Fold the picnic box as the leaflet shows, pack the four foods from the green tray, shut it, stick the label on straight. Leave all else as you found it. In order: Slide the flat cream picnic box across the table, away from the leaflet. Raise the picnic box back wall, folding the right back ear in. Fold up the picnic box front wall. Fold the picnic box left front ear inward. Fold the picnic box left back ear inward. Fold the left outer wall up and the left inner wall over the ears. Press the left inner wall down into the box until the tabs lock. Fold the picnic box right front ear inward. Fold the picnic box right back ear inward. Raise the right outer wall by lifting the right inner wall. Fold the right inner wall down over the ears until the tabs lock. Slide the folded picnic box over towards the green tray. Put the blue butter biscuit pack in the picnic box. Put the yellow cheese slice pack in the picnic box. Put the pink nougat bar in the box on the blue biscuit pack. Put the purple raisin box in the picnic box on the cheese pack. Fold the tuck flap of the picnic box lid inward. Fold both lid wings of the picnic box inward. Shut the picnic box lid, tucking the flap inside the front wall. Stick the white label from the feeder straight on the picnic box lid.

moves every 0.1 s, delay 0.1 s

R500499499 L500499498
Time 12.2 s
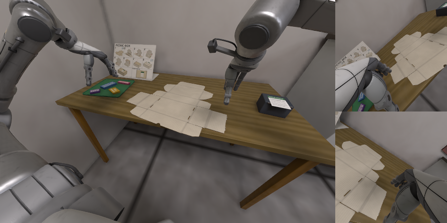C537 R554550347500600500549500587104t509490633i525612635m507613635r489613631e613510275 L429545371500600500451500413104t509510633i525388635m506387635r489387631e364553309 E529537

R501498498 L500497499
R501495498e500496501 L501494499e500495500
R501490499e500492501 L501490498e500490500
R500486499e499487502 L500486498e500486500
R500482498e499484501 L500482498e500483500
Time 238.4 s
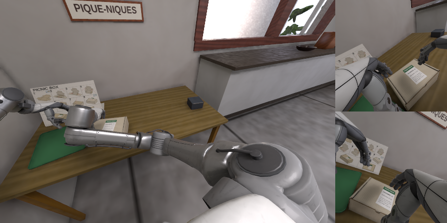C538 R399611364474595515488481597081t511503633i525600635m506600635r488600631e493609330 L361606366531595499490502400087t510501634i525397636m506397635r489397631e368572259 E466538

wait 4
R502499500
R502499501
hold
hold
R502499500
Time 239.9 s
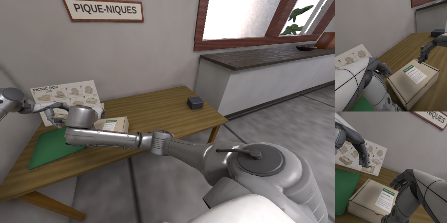C538 R399610364474595516488480597081t511503633i525600635m506600635r488600631e494609330 L361606366531595499490502400087t510501634i525397636m506397635r489397631e368572259 E466538

done
